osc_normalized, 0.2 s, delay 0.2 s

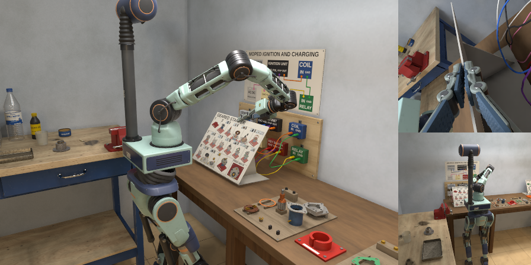R 472 34 268, -27 85 -45, 85 -1 -53, 3. Base. Camera -521 -1186 599, 50 83 -25, 86 -52 0

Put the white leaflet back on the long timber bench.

[0.000, 0.000, 0.000, 0.000, 0.000, 0.000, 1.00, 0.000, 0.000, 0.000]
